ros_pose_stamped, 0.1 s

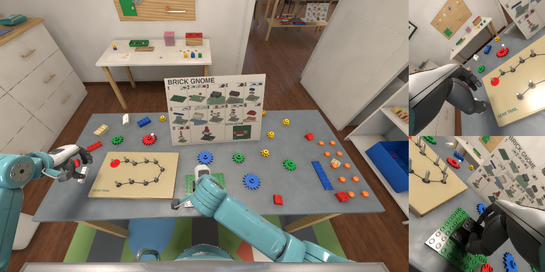R 369 11 53, 0 0 -100, 100 6 0, 16, tips 17 25 107, 17 67 108, 6 45 63. L 389 401 143, 0 0 -100, -99 -14 0, 38, tips 15 -21 124, 24 -74 125, 6 -74 125. Base. Head 0 52. Camera 138 0 633, 62 0 -78, 0 -100 0
right_pose: {position: {x: 0.3685, y: 0.0106, z: 0.0527}, orientation: {x: 0.687, y: 0.727, z: 0.000, w: 0.002}}
right_gripper: {position: 0.0159}
right_thumb: {thumb_x: 0.0171, thumb_y: 0.0249, thumb_z: 0.1070}
right_index: {index_x: 0.0174, index_y: 0.0669, index_z: 0.1078}
right_middle: {middle_x: 0.0063, middle_y: 0.0446, middle_z: 0.0626}
left_pose: {position: {x: 0.3893, y: 0.4006, z: 0.1429}, orientation: {x: -0.756, y: 0.654, z: 0.001, w: 0.000}}
left_gripper: {position: 0.0381}
left_thumb: {thumb_x: 0.0150, thumb_y: -0.0207, thumb_z: 0.1243}
left_index: {index_x: 0.0236, index_y: -0.0736, index_z: 0.1254}
left_middle: {middle_x: 0.0064, middle_y: -0.0739, middle_z: 0.1254}
base: {forward: 0.0000, left: 0.0000, turn_left: 0.000}
head: {pan: 0.000, tilt: 0.901}

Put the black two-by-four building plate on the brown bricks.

right_pose: {position: {x: 0.3695, y: 0.0116, z: 0.0507}, orientation: {x: 0.683, y: 0.730, z: 0.000, w: 0.002}}
right_gripper: {position: 0.0004}
right_thumb: {thumb_x: 0.0172, thumb_y: 0.0286, thumb_z: 0.1046}
right_index: {index_x: 0.0183, index_y: 0.0610, index_z: 0.1052}
right_middle: {middle_x: 0.0063, middle_y: 0.0446, middle_z: 0.0625}
left_pose: {position: {x: 0.3893, y: 0.4006, z: 0.1428}, orientation: {x: -0.756, y: 0.654, z: 0.001, w: 0.000}}
left_gripper: {position: 0.0380}
left_thumb: {thumb_x: 0.0150, thumb_y: -0.0202, thumb_z: 0.1243}
left_index: {index_x: 0.0236, index_y: -0.0739, index_z: 0.1254}
left_middle: {middle_x: 0.0063, middle_y: -0.0740, middle_z: 0.1254}
base: {forward: 0.0001, left: -0.0002, turn_left: 0.000}
